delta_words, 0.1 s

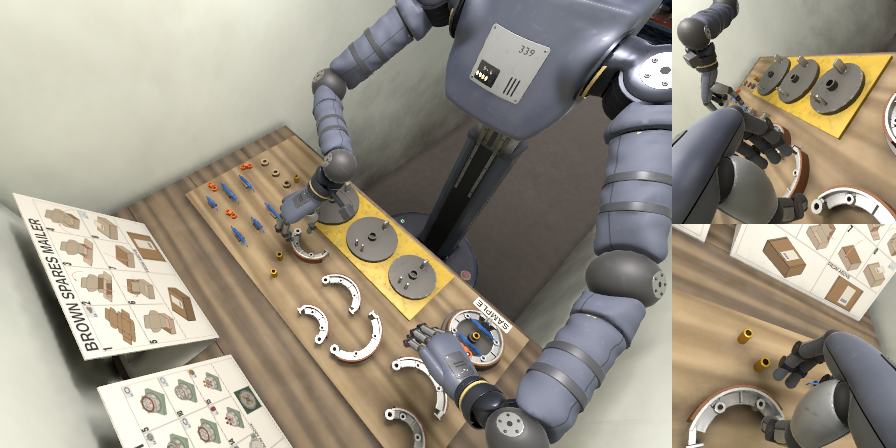R -69 705 438, -1 100 0, -94 0 -33, 36, tips 15 22 124, 24 72 126, 6 73 125, -10 40 66, -22 40 59. L 202 657 134, -17 97 17, 24 21 -95, 40, tips 15 -19 124, 21 -74 126, 4 -74 125, -12 -75 122, -27 -77 109. Base. Camera 800, 3 83 55, 100 -3 0

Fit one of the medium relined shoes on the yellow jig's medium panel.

R left 15 down 15 away 2 cw 1 close 1t500500500i500500500m500499500r500500500l500500500 L right 0 open 1t500500500i500500500m500500500r500501500l500500500 B500500500
